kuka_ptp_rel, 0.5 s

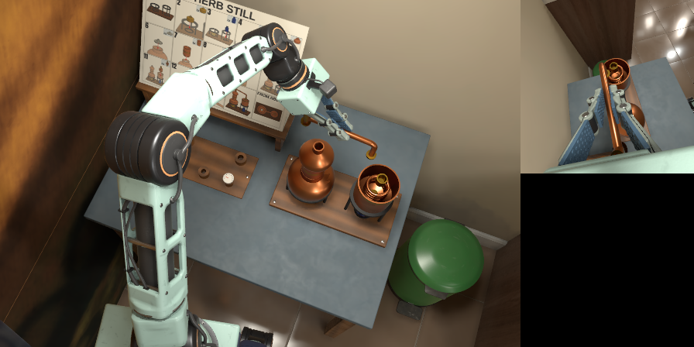R joints -13 38 -31 89 -24 59 -77, 531 -254 367, -13 -62 -77, -98 21 -1, 12. Torso joints 417. Base. Camera -2 -159 1416, 36 6 -93, 16 -99 0

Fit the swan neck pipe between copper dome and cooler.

PTP_REL {A1 1.85, A2 -1.64, A3 -1.67, A4 6.92, A5 -1.75, A6 -7.18, A7 -0.25}
GRIP(0.4)
